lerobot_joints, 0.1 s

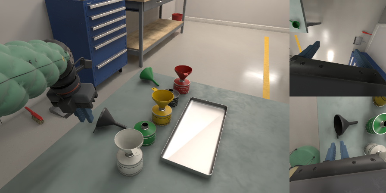R joints 94 90 -116 128 64 -61 -158, 558 -512 79, 28 0 -96, 37 -92 11, 15. L joints 106 16 -92 69 104 -98 54, 912 -28 459, 0 0 -100, 0 100 0, 110. Torso joints 700. Camera 270 -907 460, 69 46 -55, 56 -83 1
{"right_j1.pos": 94.5, "right_j2.pos": 90.4, "right_j3.pos": -115.8, "right_j4.pos": 128.1, "right_j5.pos": 63.9, "right_j6.pos": -61.0, "right_j7.pos": -158.3, "right_grip.pos": 14, "left_j1.pos": 106.3, "left_j2.pos": 15.8, "left_j3.pos": -92.0, "left_j4.pos": 69.0, "left_j5.pos": 103.6, "left_j6.pos": -97.6, "left_j7.pos": 53.8, "left_grip.pos": 100, "t1.pos": 700.3}

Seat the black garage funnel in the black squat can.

{"right_j1.pos": 92.4, "right_j2.pos": 88.7, "right_j3.pos": -116.6, "right_j4.pos": 126.3, "right_j5.pos": 62.2, "right_j6.pos": -58.4, "right_j7.pos": -157.2, "right_grip.pos": 14, "left_j1.pos": 106.3, "left_j2.pos": 15.8, "left_j3.pos": -91.9, "left_j4.pos": 68.9, "left_j5.pos": 103.6, "left_j6.pos": -97.6, "left_j7.pos": 53.8, "left_grip.pos": 100, "t1.pos": 700.3}
